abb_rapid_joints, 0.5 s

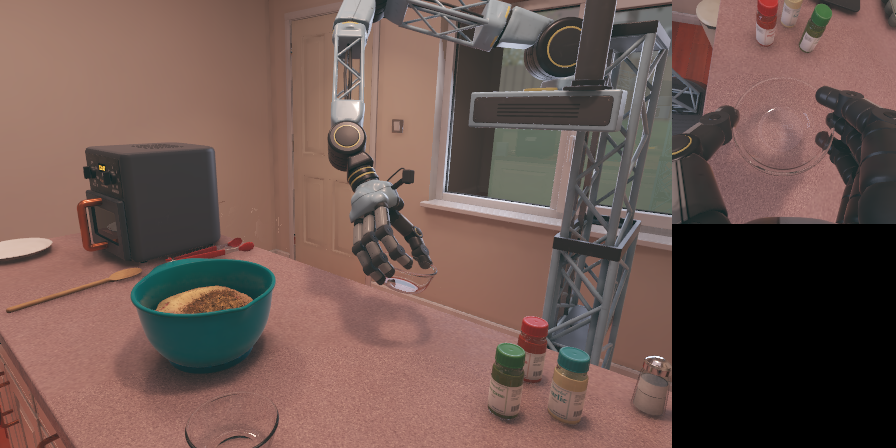R joints -32 70 39 110 6 25 -43, 124 562 150, -67 14 -73, 3 99 16, 103, tips 0 -65 176, 30 43 178, 0 61 178, -30 53 178. Torso joints 851. Camera -267 1205 429, 64 -72 -27, -75 -66 1
MoveAbsJ [-32.2,69.5,39.2,110.4,5.7,25.3,-42.8], vmax, fine, tool0;
g_MoveTo 103.3;
Set_thumb [0.0,-65.4,176.0];
Set_index [30.3,42.8,177.7];
Set_middle [0.0,61.2,177.7];
Set_ring [-30.3,53.4,178.0];
Set_torso [850.7];

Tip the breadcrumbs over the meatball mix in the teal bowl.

MoveAbsJ [-33.8,79.4,36.0,102.7,6.3,34.2,-41.4], vmax, fine, tool0;
g_MoveTo 88.5;
Set_thumb [0.0,-48.3,176.2];
Set_index [30.3,42.2,178.0];
Set_middle [0.0,45.1,177.7];
Set_ring [-30.3,40.9,177.1];
